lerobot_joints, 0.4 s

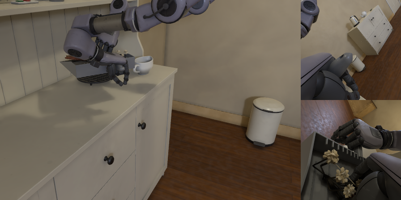R joints 39 -7 42 -146 72 64, 606 12 167, 35 6 -94, -25 97 -3, 11, tips 15 28 124, 21 57 124, 5 53 125, -12 60 121, -30 57 109. L joints 44 -4 34 43 -108 -124, 489 108 124, -13 -26 -96, 60 74 -29, 0, tips 19 -40 122, 21 -54 126, 5 -39 66, -10 -21 55, -23 -21 71. Torso joints 720. Base. Camera 138 929 477, 25 -87 -43, -95 -30 4
{"right_j1.pos": 39.0, "right_j2.pos": -7.5, "right_j3.pos": 41.8, "right_j4.pos": -145.5, "right_j5.pos": 72.4, "right_j6.pos": 64.2, "right_grip.pos": 12, "right_thumb_x.pos": 14.9, "right_thumb_y.pos": 28.3, "right_thumb_z.pos": 124.1, "right_index_x.pos": 21.3, "right_index_y.pos": 56.6, "right_index_z.pos": 124.4, "right_middle_x.pos": 5.0, "right_middle_y.pos": 52.6, "right_middle_z.pos": 124.6, "right_ring_x.pos": -11.9, "right_ring_y.pos": 60.1, "right_ring_z.pos": 121.5, "right_little_x.pos": -30.2, "right_little_y.pos": 57.1, "right_little_z.pos": 108.9, "left_j1.pos": 44.0, "left_j2.pos": -3.7, "left_j3.pos": 34.4, "left_j4.pos": 43.0, "left_j5.pos": -107.8, "left_j6.pos": -124.0, "left_grip.pos": 0, "left_thumb_x.pos": 19.0, "left_thumb_y.pos": -40.1, "left_thumb_z.pos": 122.4, "left_index_x.pos": 21.1, "left_index_y.pos": -54.4, "left_index_z.pos": 125.5, "left_middle_x.pos": 5.0, "left_middle_y.pos": -38.7, "left_middle_z.pos": 65.8, "left_ring_x.pos": -9.8, "left_ring_y.pos": -21.5, "left_ring_z.pos": 55.3, "left_little_x.pos": -23.4, "left_little_y.pos": -21.1, "left_little_z.pos": 71.1, "t1.pos": 719.7, "forward.pos": 0.0, "left.pos": 0.0, "turn_left.pos": 0.0}

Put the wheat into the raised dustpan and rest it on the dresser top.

{"right_j1.pos": 39.1, "right_j2.pos": -7.6, "right_j3.pos": 42.4, "right_j4.pos": -145.7, "right_j5.pos": 72.9, "right_j6.pos": 64.7, "right_grip.pos": 19, "right_thumb_x.pos": 15.4, "right_thumb_y.pos": 25.3, "right_thumb_z.pos": 122.8, "right_index_x.pos": 21.4, "right_index_y.pos": 63.0, "right_index_z.pos": 123.7, "right_middle_x.pos": 5.0, "right_middle_y.pos": 59.3, "right_middle_z.pos": 124.2, "right_ring_x.pos": -12.0, "right_ring_y.pos": 65.3, "right_ring_z.pos": 121.2, "right_little_x.pos": -31.4, "right_little_y.pos": 64.0, "right_little_z.pos": 108.5, "left_j1.pos": 43.6, "left_j2.pos": -3.6, "left_j3.pos": 35.3, "left_j4.pos": 43.3, "left_j5.pos": -107.9, "left_j6.pos": -124.2, "left_grip.pos": 0, "left_thumb_x.pos": 19.2, "left_thumb_y.pos": -40.6, "left_thumb_z.pos": 122.2, "left_index_x.pos": 21.0, "left_index_y.pos": -54.9, "left_index_z.pos": 125.3, "left_middle_x.pos": 5.0, "left_middle_y.pos": -41.3, "left_middle_z.pos": 59.1, "left_ring_x.pos": -9.7, "left_ring_y.pos": -21.6, "left_ring_z.pos": 55.3, "left_little_x.pos": -23.4, "left_little_y.pos": -20.6, "left_little_z.pos": 70.4, "t1.pos": 719.8, "forward.pos": 0.0, "left.pos": -0.2, "turn_left.pos": 0.0}
